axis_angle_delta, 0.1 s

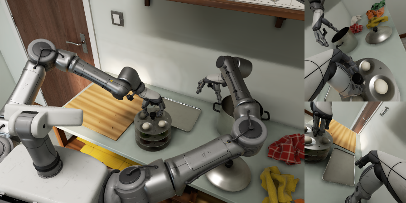R 702 -409 1048, 0 0 -100, 52 85 0, 104, tips 9 -10 133, 25 113 135, 7 113 135, -11 44 71. L 564 -160 995, -1 1 -100, -35 93 1, 37, tips 14 -24 134, 25 -77 135, 7 -77 136, -11 -43 71. Base. Camera -237 -385 1768, 74 21 -64, 27 -96 -1

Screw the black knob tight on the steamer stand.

right position: 0.0 0.0 0.0; thumb: 0.0 0.1 0.0; index: 0.0 0.0 0.0; middle: 0.0 0.0 0.0; ring: 0.0 0.0 0.0
left position: -0.1 0.0 -0.1; rotation: -0.02 -0.01 1.00 19.0; gripper: 3.7; thumb: 0.0 0.0 0.0; index: 0.0 0.0 0.0; middle: 0.0 -0.1 -0.1; ring: 0.0 0.0 0.0
base: 0.0 0.0 0.0
